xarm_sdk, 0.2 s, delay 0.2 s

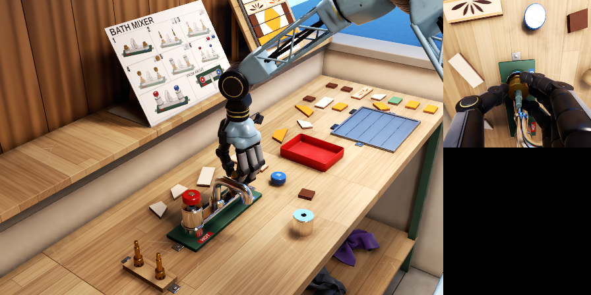R 758 -163 85, 0 0 -100, -99 16 0, 35, tips 0 -28 176, 30 13 175, 0 31 179, -30 12 175. Camera 111 793 820, 52 -70 -49, -81 -58 -2
arm.set_servo_cartesian([758.4, -162.8, 85.0, -179.9, -0.1, -99.4])
arm.set_gripper_position(196)
arm.move_thumb(0.0, -27.7, 176.0)
arm.move_index(30.3, 12.6, 174.9)
arm.move_middle(0.0, 30.8, 179.3)
arm.move_ring(-30.3, 12.4, 174.9)

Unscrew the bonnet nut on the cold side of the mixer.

arm.set_servo_cartesian([756.0, -163.4, 87.1, -179.9, 0.1, -78.1])
arm.set_gripper_position(213)
arm.move_thumb(0.0, -28.9, 175.1)
arm.move_index(30.3, 14.6, 174.9)
arm.move_middle(0.0, 32.7, 179.4)
arm.move_ring(-30.3, 14.5, 174.9)
